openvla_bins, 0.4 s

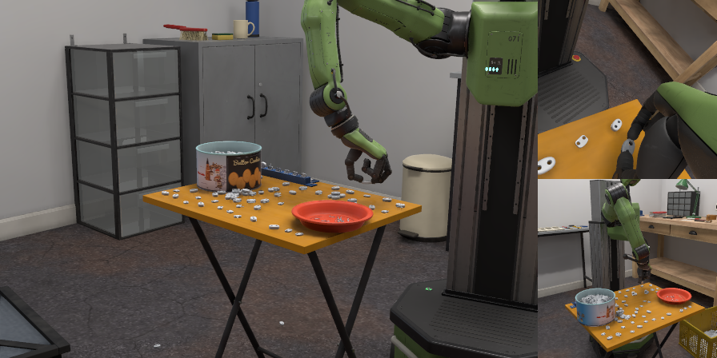R 229 14 1625, -5 95 29, 98 10 -16, 9, tips 18 30 107, 18 63 108, 7 45 63, -10 43 56. Base. Camera 444, 1 -97 -24

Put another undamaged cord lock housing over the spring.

128 128 128 128 128 128 0 128 128 128 128 128 128 128 128 128 128 128 128 128 128 121
